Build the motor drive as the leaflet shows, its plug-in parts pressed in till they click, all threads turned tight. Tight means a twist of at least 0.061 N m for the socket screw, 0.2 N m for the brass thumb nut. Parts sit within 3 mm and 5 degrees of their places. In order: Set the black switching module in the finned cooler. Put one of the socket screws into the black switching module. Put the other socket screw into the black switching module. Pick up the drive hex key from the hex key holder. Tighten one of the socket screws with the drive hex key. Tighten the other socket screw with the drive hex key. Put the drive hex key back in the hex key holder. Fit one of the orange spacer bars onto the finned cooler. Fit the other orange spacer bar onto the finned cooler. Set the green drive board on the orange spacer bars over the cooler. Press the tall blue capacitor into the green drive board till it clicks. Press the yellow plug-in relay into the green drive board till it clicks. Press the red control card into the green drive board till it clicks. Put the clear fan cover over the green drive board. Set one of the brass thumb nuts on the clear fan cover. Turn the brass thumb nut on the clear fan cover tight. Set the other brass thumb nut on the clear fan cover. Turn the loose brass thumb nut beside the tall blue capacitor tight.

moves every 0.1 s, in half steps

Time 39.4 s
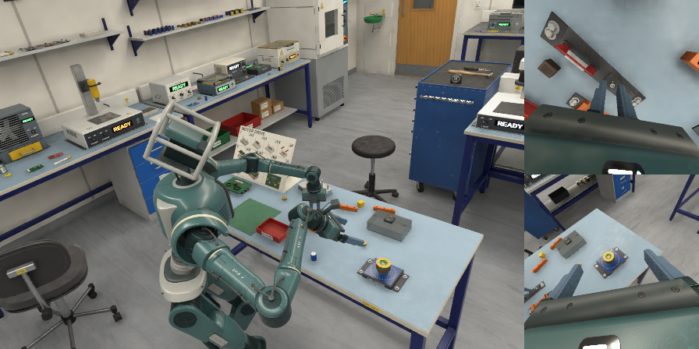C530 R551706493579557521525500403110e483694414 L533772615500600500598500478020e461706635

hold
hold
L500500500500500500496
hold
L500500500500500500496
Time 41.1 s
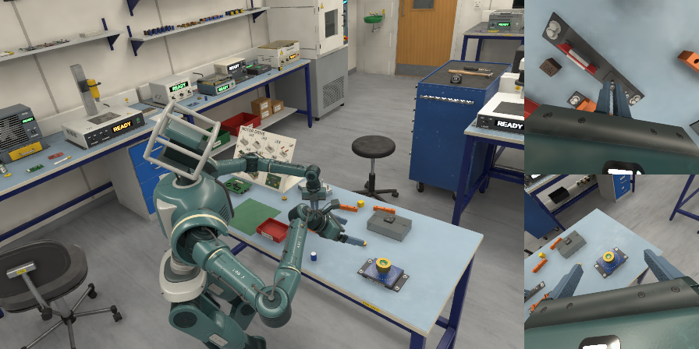C530 R551706493579557521525500403110e483694414 L533770615501600499598499478007e461705636

L497448504500502500500
L485440513500516502500
L473434523500528502500
L465434530500536500500
L465438532500538500500
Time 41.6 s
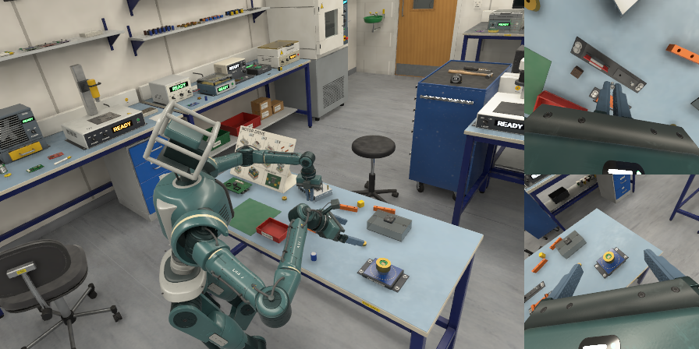C530 R551706493579557521525500403110e483694414 L527753620501600499591499458007e456699642

L470448526500532500500
L475458521500526500500e477474522
L483472515500518502500
L488482510500512502500
L495492503
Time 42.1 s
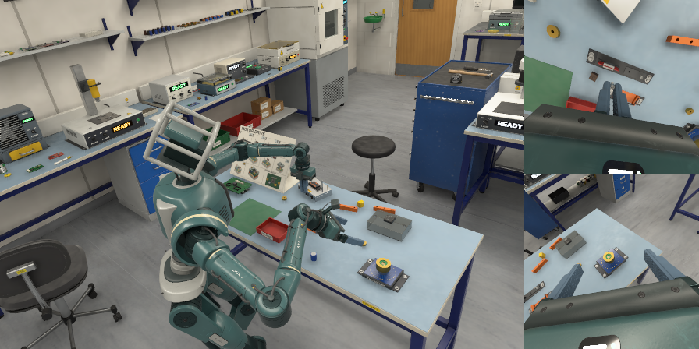C530 R551706493579557521525500403110e482694414 L522744625500600499582499442007e451694647

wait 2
L500500500
B500500499
B500500491
B500500476
B500500459
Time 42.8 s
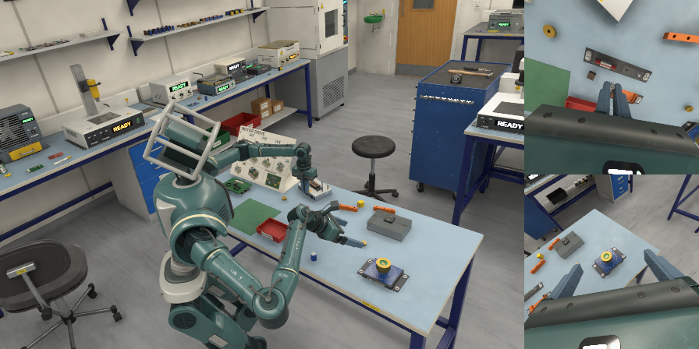C530 R550706490580557518523500403110e479694412 L525744621500600499580499440007e454694646

B500501445
B500501435
B500501430
B501501430
B501501434
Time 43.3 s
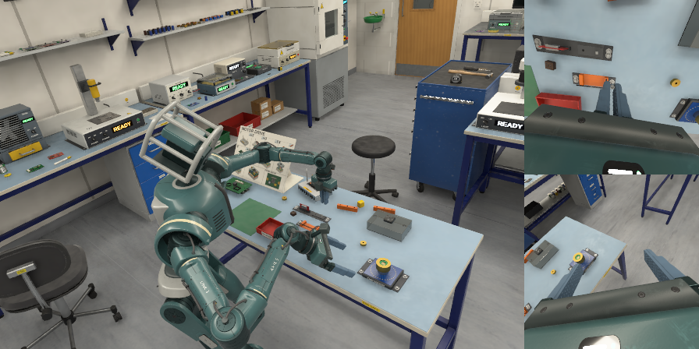C530 R539706458582557500500500400110e452694399 L544744592500600499564500424007e481694633

B500500442
B500500455
B500500472
hold
hold
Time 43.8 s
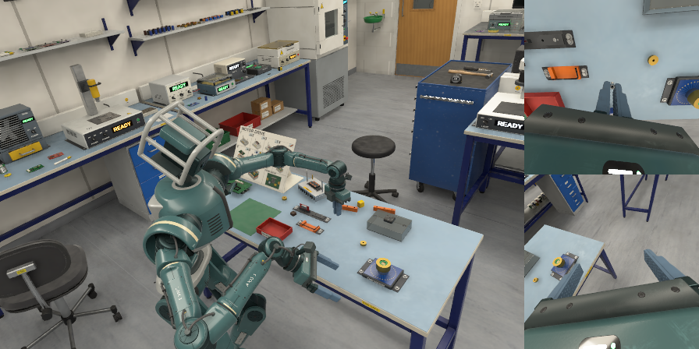C530 R528706441581557489486500401110e434694394 L552744573500600499553500415007e495694622

hold
L500500500
hold
hold
L498496508500492500500
L497490516500480500500
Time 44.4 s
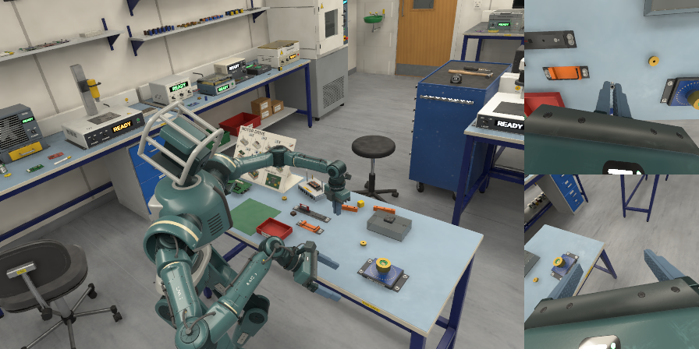C530 R529706441581557489486500401110e435694394 L552744573500600499554499416007e495694622

L497482526500466500500
L495476534500456500500
L493474542500448500500
L493474543500446500500
L493474543500444500500
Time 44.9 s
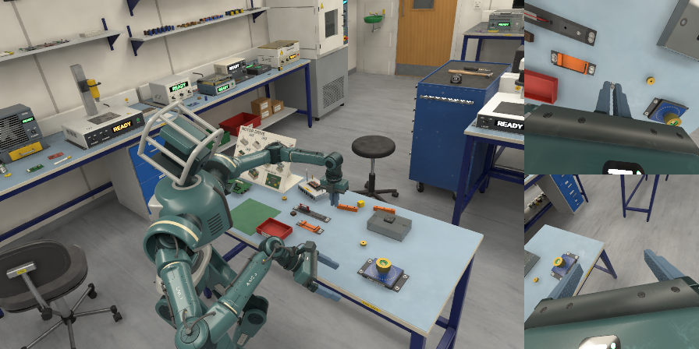C530 R529706441581557489486500401110e435694394 L551738583500600499583499444007e491692628

L493474543502444500500
L493476545502444500500
L493478545500446500500
L493480543500446500500
L493482543500444500500
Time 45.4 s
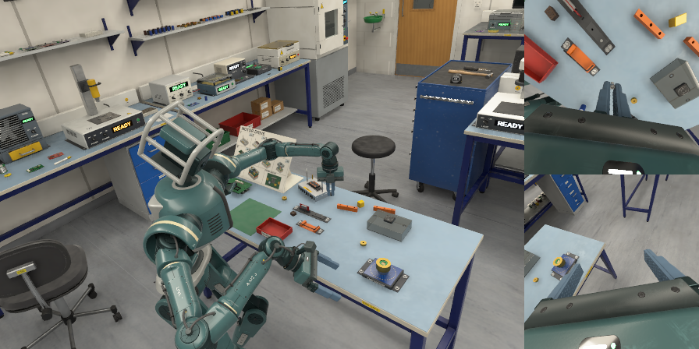C530 R529706441581557489486500401110e435694394 L549732594501600499600499491007e485689634

L493484543502444500500e479484520
L493486545502444500500
L493490545500444500500
L493496543500444500500
L493500543500446500500
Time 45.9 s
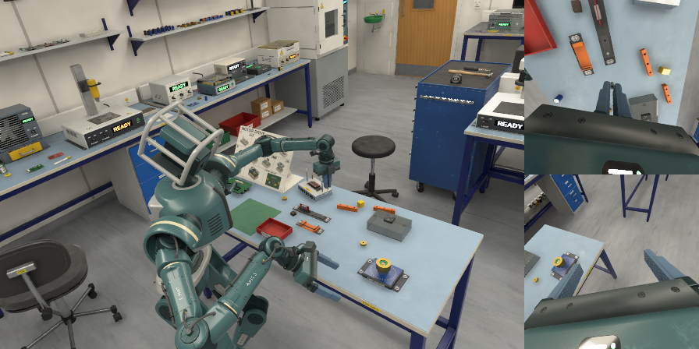C530 R529706441581557489486500401110e435694394 L547729605501600500593499536007e480687639

L493502543500446500500
L493504543500444500500
L493506545500444500500
L493506545502444500500
L493506543502444500500
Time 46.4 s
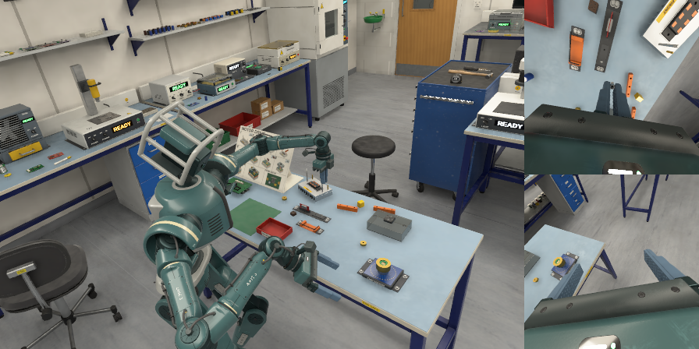C530 R529706441581557489486500401110e435694394 L545730616501600500564500577007e475687642

L493506543500444500500
L493506545500446500500
L493506545500446500500
L493506543500444498500
L493506543500444498500
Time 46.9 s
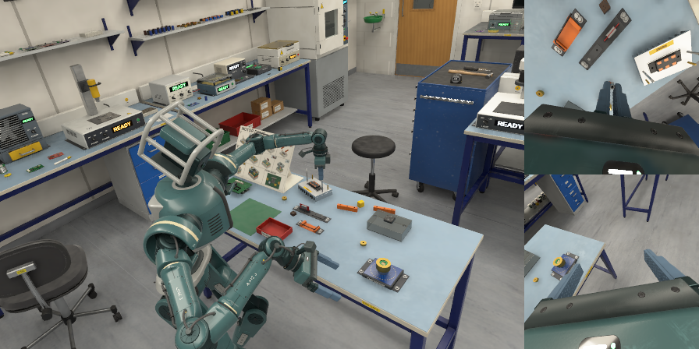C530 R529706441581557489486500401110e435694394 L543731629501600500514500599007e470686645

L491506543502444500500
L493506543500444500500
L493506543500444500500
L493506545500446500500
L493506543500446500500
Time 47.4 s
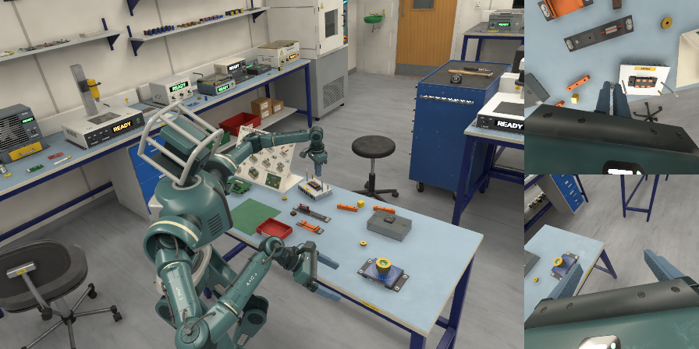C530 R529706441581557489486500401110e435694394 L541733639500600500469500595007e467685647

L493508543502444500500
L491512545502444500500
L491516545500444500500
L493520543500446498500
L493524543500446500500
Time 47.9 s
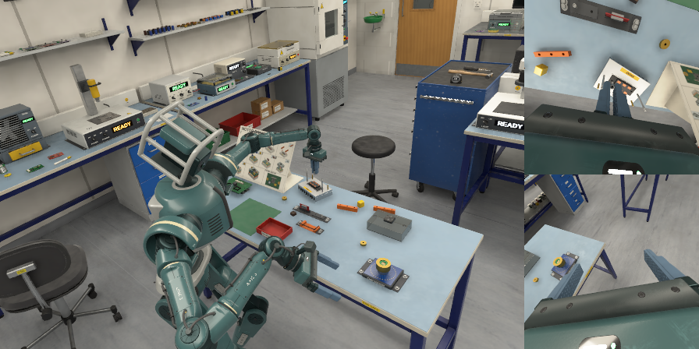C530 R529706441581557489486500401110e435694394 L539737652500600500424500565007e464685648

L493528545500444500500
L493530543500444500500
L493530543502444500500
L493532543502444500500e502496500
L493534543502446500500e503500496
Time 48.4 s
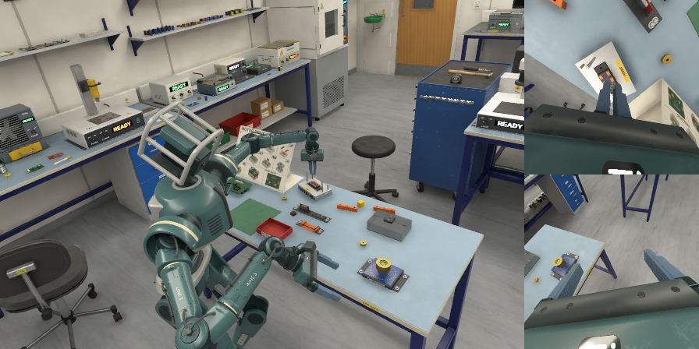C530 R529706441581557489486500401110e435694394 L537743662499600500403499524007e464686648

L493536545500446498500
L491540543500446498500
L493538542500446500500
L494536540500448500500
L495532536502456500500
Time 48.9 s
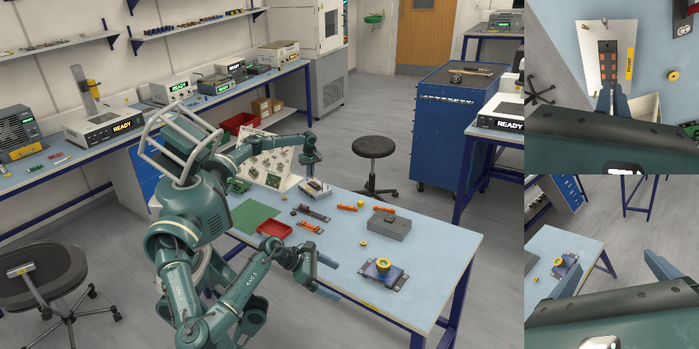C530 R529706441581557489486500401110e435694394 L536753674499600500403499475007e467689647

L494528529502464500500
L496528520500476500500
L498530512500486498500
L499520506
hold
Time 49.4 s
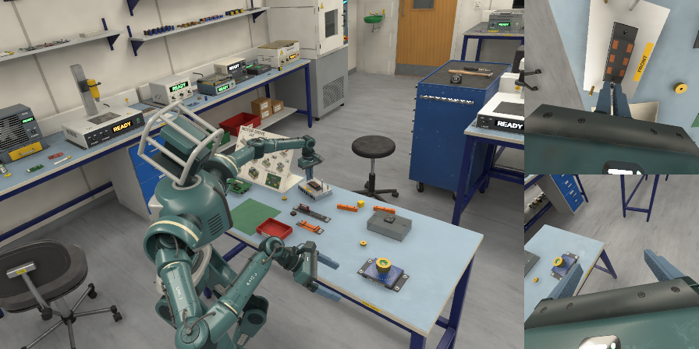C530 R529706441581557489486500401110e435694394 L534761679500600500412500452007e469692645

L500500498500500500500
hold
L500500500
hold
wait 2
L500508498
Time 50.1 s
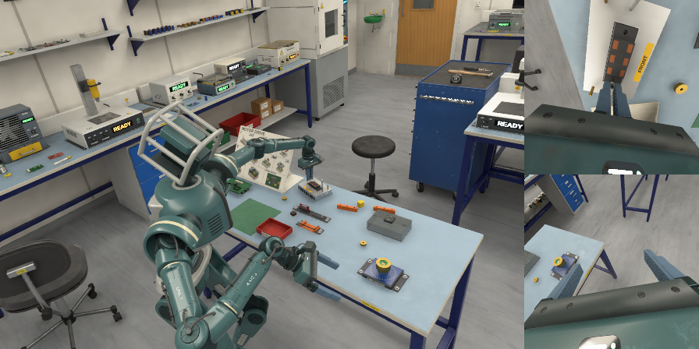C530 R529706441581557489486500401110e435694394 L534761679500600500412500452007e470692645

L500516498
L500518498
L500514500
hold
hold
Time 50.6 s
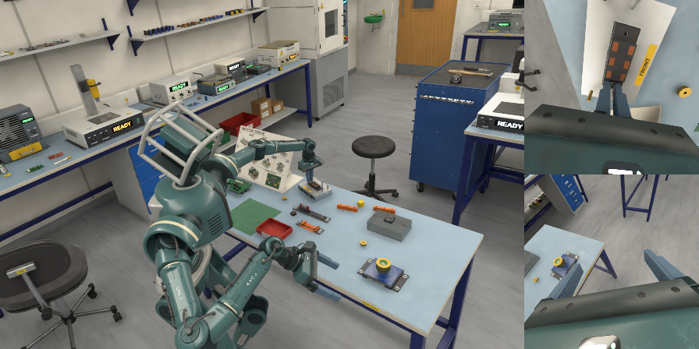C530 R529706441581557489486500401110e435694394 L535765679500600500412500452007e470693644

hold
L500504500
L500506500
L500508500
L498508500
hold
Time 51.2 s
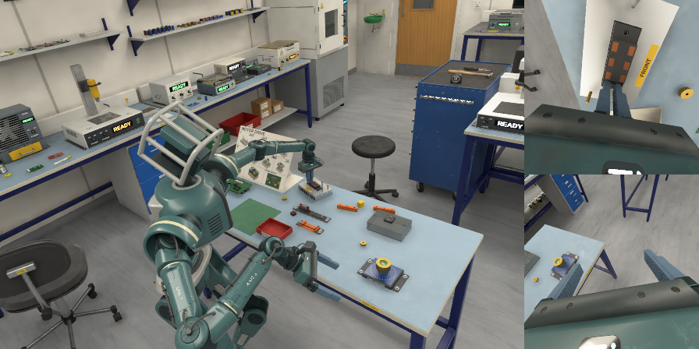C530 R529706441581557489486500401110e435694394 L535766679500600500412500452007e470694644

hold
hold
L500502500
L500500500500500500508
hold
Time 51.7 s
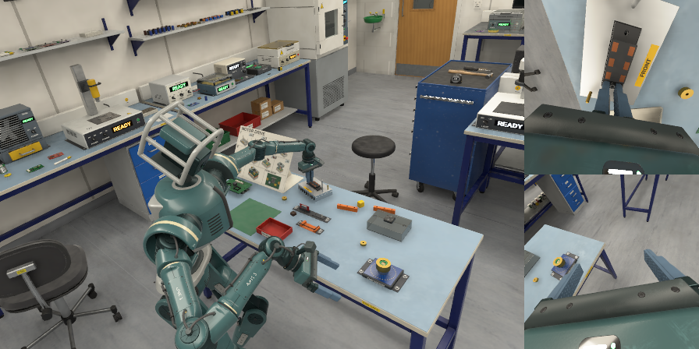C530 R529706441581557489486500401110e435694394 L535766679500600500412500452014e470694644

hold
hold
L500496500
L502482500
L502464500
L500456500
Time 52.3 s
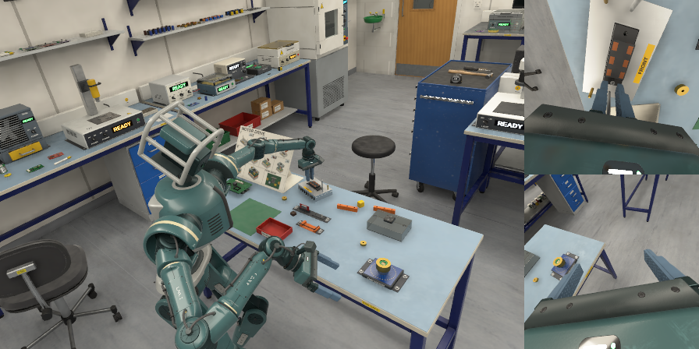C530 R529706441581557489486500401110e435694394 L535761679500600500412500452015e470692645

L500456500
L500466500
L500476500
hold
hold
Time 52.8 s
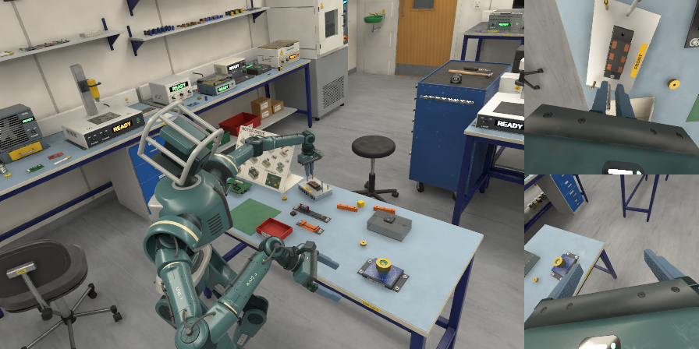C530 R529706441581557489486500401110e435694394 L535755679500600500412500452015e468690646

L500500500
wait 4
L502494492500508500500
L501484484500518500500
L501472474500530500500
L503462466500540500500
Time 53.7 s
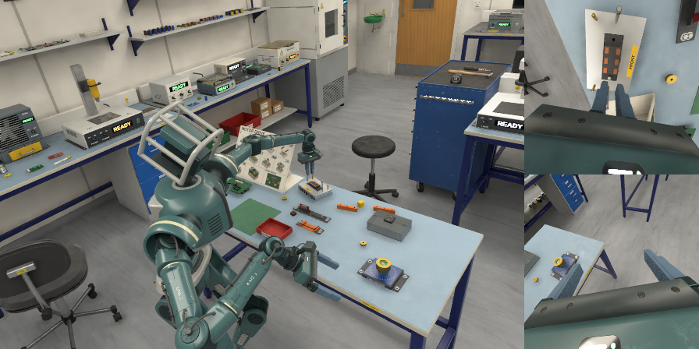C530 R529706441581557489486500401110e435694394 L535751675500600500406500466015e466688647

L505458458500548500500
L505458456500552502500
L505462454500552502500
L505466454498552500500
L503474454498552500500
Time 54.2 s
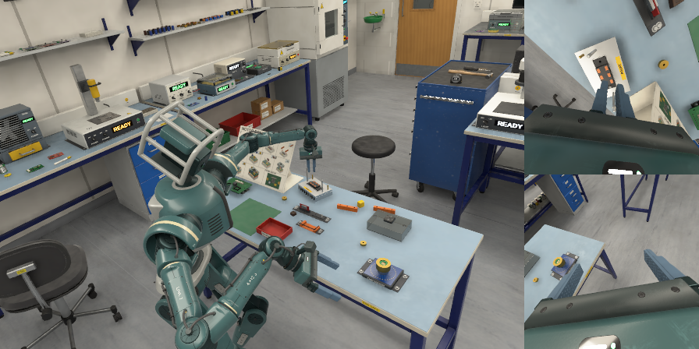C530 R529706441581557489486500401110e435694394 L536741665500600501400500508015e463685649

L503480454500554500500
L505488454500554500500
L505492454498552500503
L503494454498552502500
L503496456500552502500
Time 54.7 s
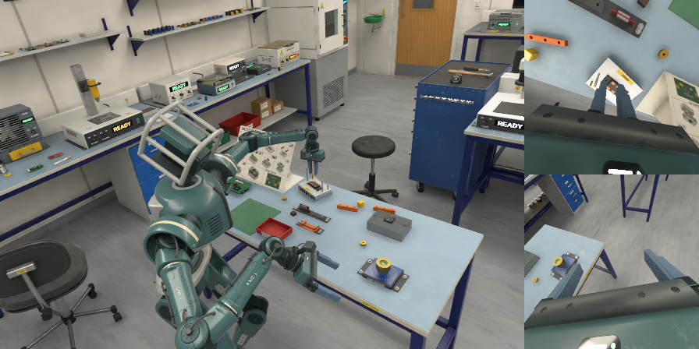C530 R529706441581557489486500401110e435694394 L537738652500600500418500557018e462685649

L503500454500552500500
L505502454500552500500
L505504454500552500500e506498499
L503506454500552500500e509496498
L503508454498552500500
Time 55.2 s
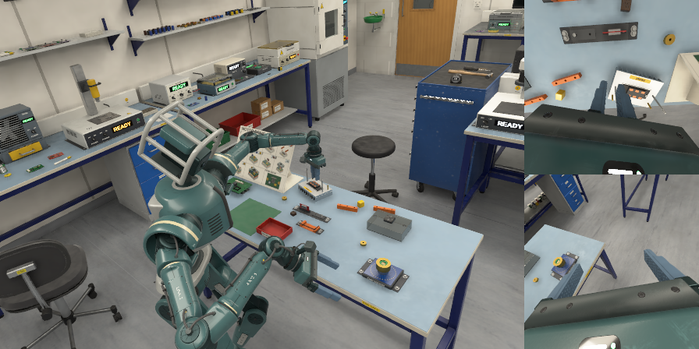C530 R529706441581557489486500401110e435694394 L538739640501600501453500588018e463685649

L503510454498552502500
L505514454500552502500
L505516454500552500500
L503518454498554500500
L503522456498554500500
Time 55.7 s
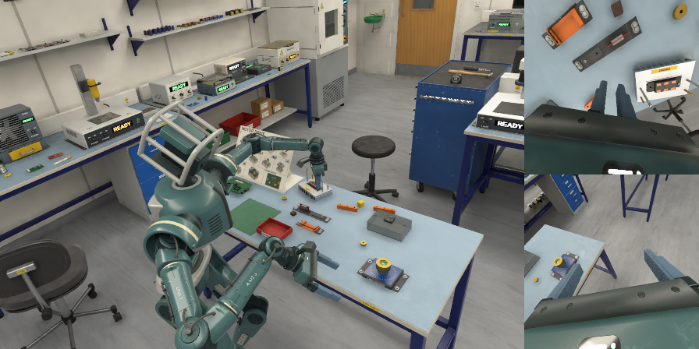C530 R529706441581557489486500401110e435694394 L539742628501600500500500600018e466686647

L503528456500552500500
L503534454500552500500
L503542454500552500500
L503548456500552500500
L505548458500548500500
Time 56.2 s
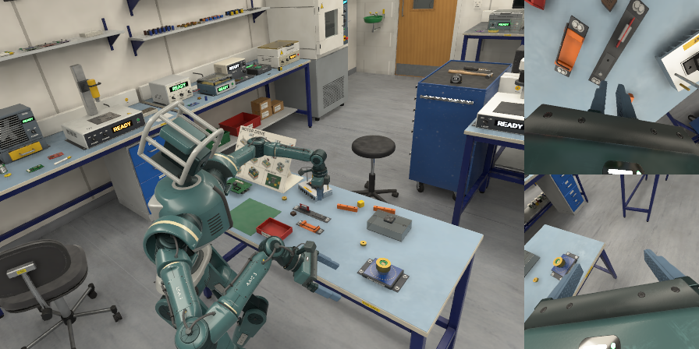C530 R529706441581557489486500401110e435694394 L540753616501600500545500589018e471690645

L503544464500542500500
L502536470498534500500
L501530476498528500500
L501520484500518500500
L502514490500512500500
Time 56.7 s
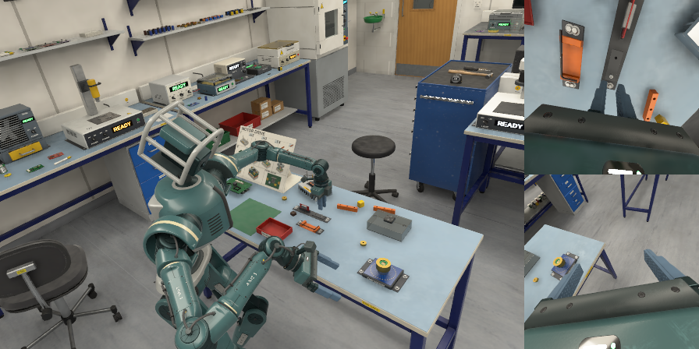C530 R529706441581557489486500401110e435694394 L541761609500600500566500575018e474694642

L501506494
Le502492500
hold
hold
hold
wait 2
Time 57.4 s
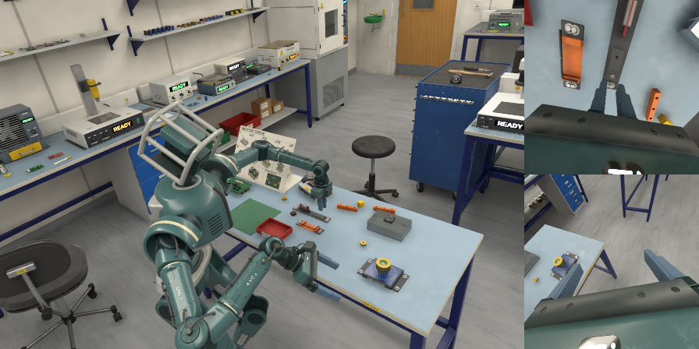C530 R529706441581557489486500401110e435694394 L541761609501600499567500574018e475693642

L500516502
L500532502
L500542500
L500540500502502500500
L498536500
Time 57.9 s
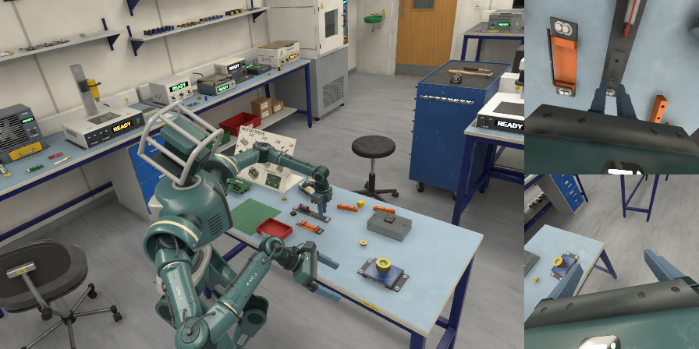C530 R529706441581557489486500401110e435694394 L541770609500600500568500573018e475695641

L498528498500500500500
L500516500
hold
L500500500
L500500500500500500496
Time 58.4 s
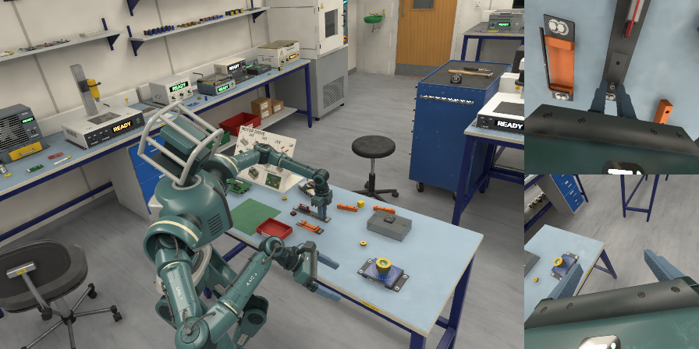C530 R529706441581557489486500401110e435694394 L541773609500600500568500574018e476697640

hold
L500500500500500500496
hold
L500500500500500500497
hold
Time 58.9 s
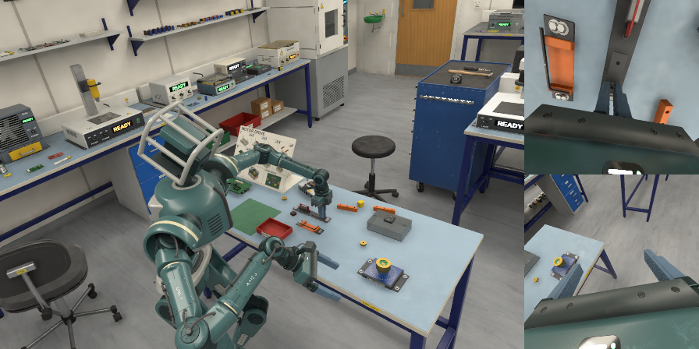C530 R529706441581557489486500401110e435694394 L541773609500600500568500574008e476697640

L500500500500500500497
hold
hold
hold
L500486500
L500472500
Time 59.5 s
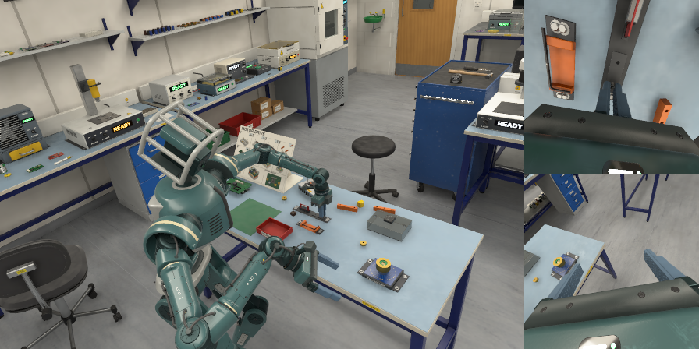C530 R529706441581557489486500401110e435694394 L541771609500600500568500574007e476697640

L502454502
L501444504
L502430519500504500500
L503420533500506500500
L503410546500508500500
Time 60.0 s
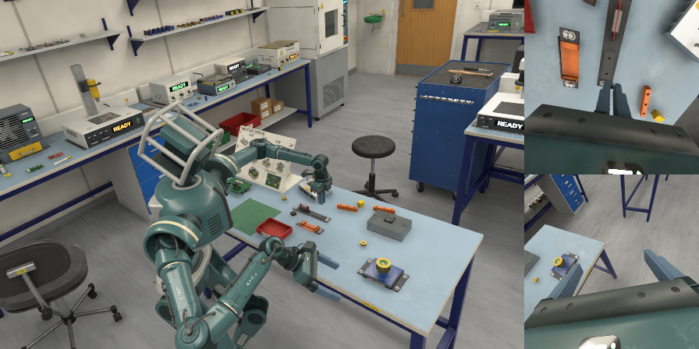C530 R529706441581557489486500401110e435694394 L541756613501600500569500572007e473692643

L504410550500510500500
L506416560500512500500
L508426571500514500500
L507442585500516500500
L507458593500516500500
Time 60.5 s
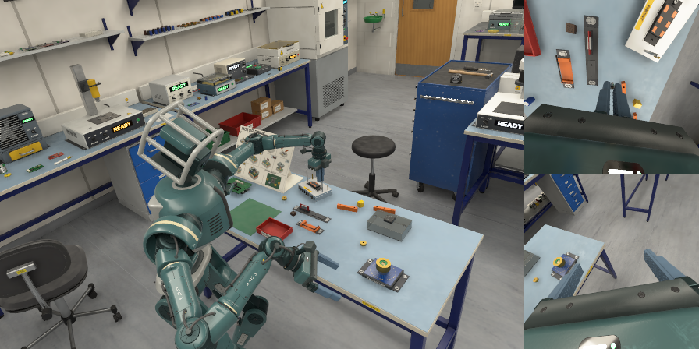C530 R529706441581557489486500401110e435694394 L543734632501600499578500562007e469686646

L508474600500518500500
L508488600500518498500
L508522591500518498500
L506556581502514498500
L505582562502512500500
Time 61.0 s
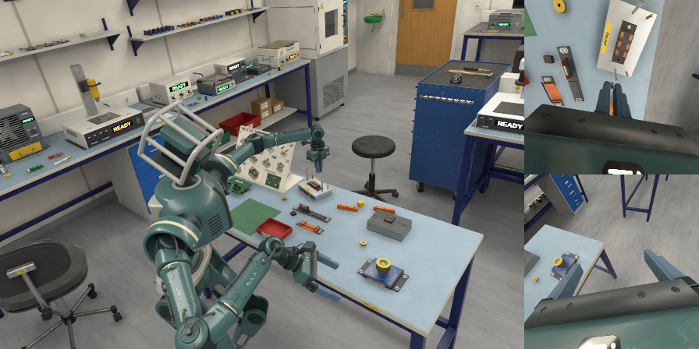C530 R529706441581557489486500401110e435694394 L544737654502600499586499551007e469686646

L503592546500510500500e512514492
L501592525
L500584510
L500568500
L500548500
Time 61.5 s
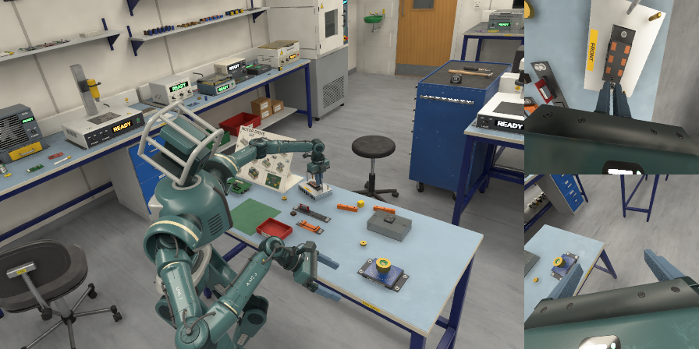C530 R529706441581557489486500401110e435694394 L545760660502600499588499548007e472691643

L500524500
hold
L500500500
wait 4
L500506500502500502500
L500512498504500503500
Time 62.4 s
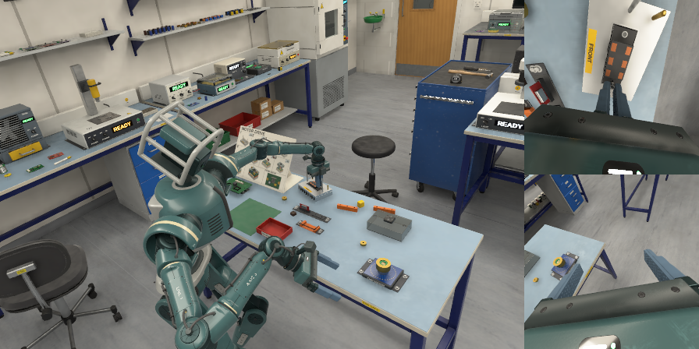C530 R529706441581557489486500401110e435694394 L545762660502600499588499548007e473693643

L500514498
L498510500
L500506500
L500502500
hold
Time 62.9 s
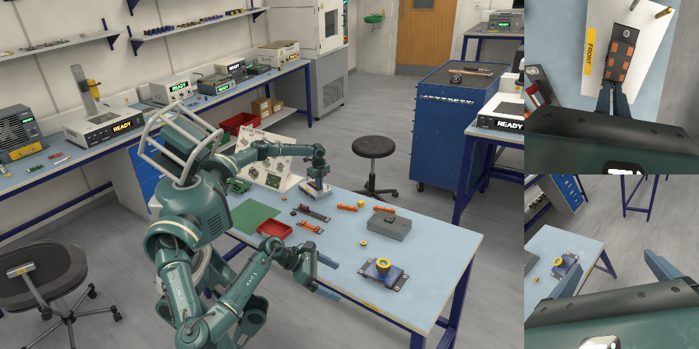C530 R529706441581557489486500401110e435694394 L545765660500600500588499548007e473693642

hold
L500504500
L500506500
L500508500
L500508500
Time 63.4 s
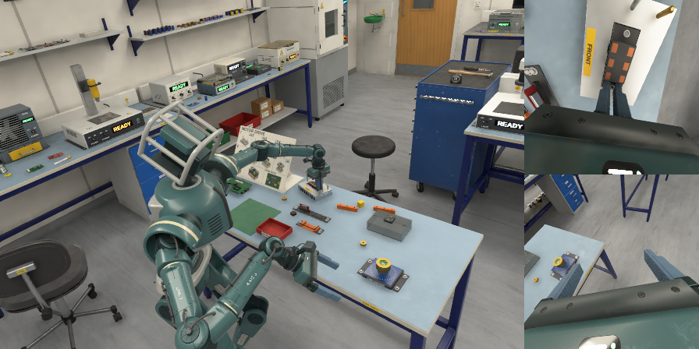C530 R529706441581557489486500401110e435694394 L545766660500600500588499548007e474694642

hold
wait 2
L500502500
L500500500500500500508
hold
hold
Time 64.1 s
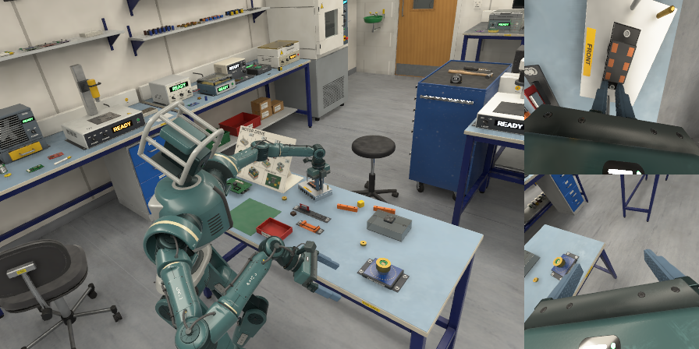C530 R529706441581557489486500401110e435694394 L545766660501600500588499548015e474694642

hold
L500496500
L500482500
L500464500
L500456500
L500456500
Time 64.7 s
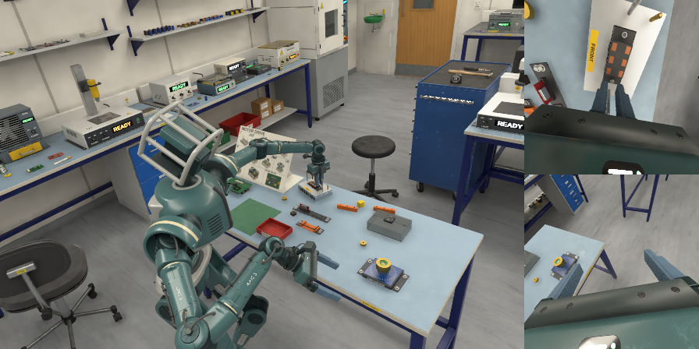C530 R529706441581557489486500401110e435694394 L545759660501600500588499548015e472692643

L502466500
L500478500
L500490500
L500496500
hold
L500500500
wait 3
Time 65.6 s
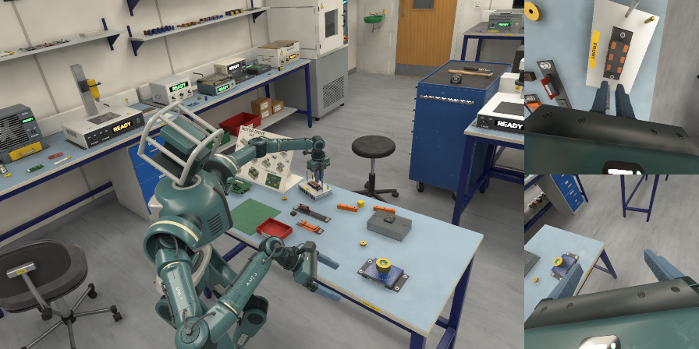C530 R529706441581557489486500401110e435694394 L545754660501600500588499548015e472690644

L500474498500500500503
L497446493500498500506
L489424473500496500500
L482424449500494500503
L473446425500490500500
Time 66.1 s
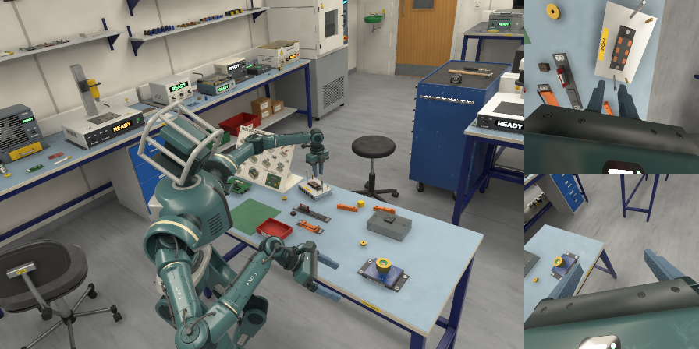C530 R529706441581557489486500401110e435694394 L543743656501600500587499549024e468686646

L466474407500486500500
L462494398500486502500
L460502396500486502503
L460506396498486502500
L460506396498486502500
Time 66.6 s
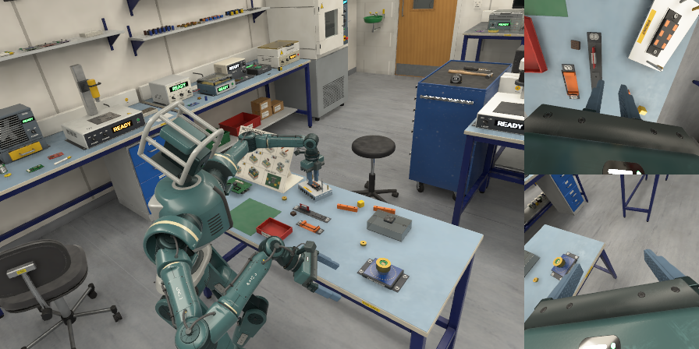C530 R529706441581557489486500401110e435694394 L533738629501600501580499560027e461684650

L462506396498486500500
L462508396498486500500
L462516398498486502500
L463528402498486502503e524508491
L468552416500488502500
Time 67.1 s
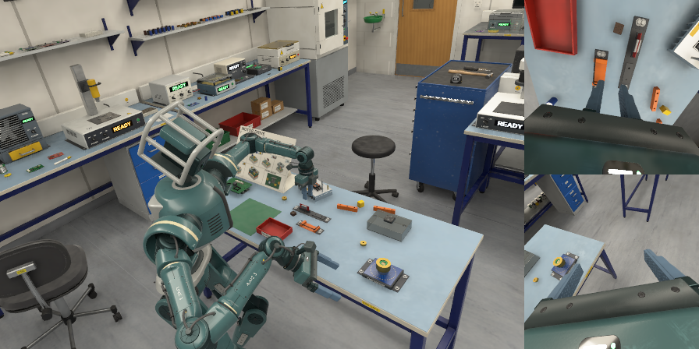C530 R529706441581557489486500401110e435694394 L523742603500600500572500570030e464686648

L475572432500490500500
L483582456
L490578478498498500500
L495560493
L498538498
